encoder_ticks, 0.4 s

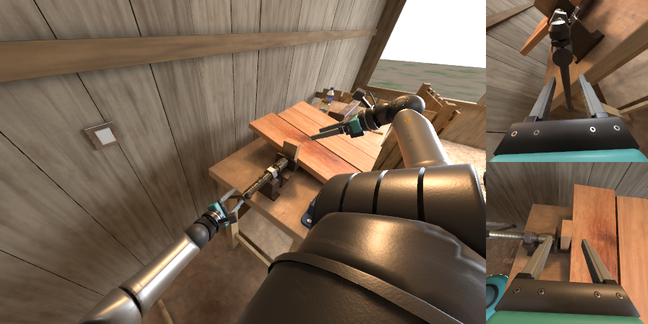R joints -39 48 82 82 -89 81 -49, 219 -638 269, 79 -1 -62, -1 -100 1, 60. L joints 44 -11 -96 51 22 8 157, 356 -342 64, 23 -93 -28, -69 5 -73, 45. Torso joints 390. Camera 68 -63 569, 52 -56 -64, -73 -68 0
1604,2598,2978,2985,1040,2967,1486,60,2549,1918,961,2623,2303,2135,3839,45,390

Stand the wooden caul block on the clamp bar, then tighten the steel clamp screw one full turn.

1604,2600,2979,2984,1040,2968,1486,60,2552,1900,953,2594,2300,2146,3852,45,389
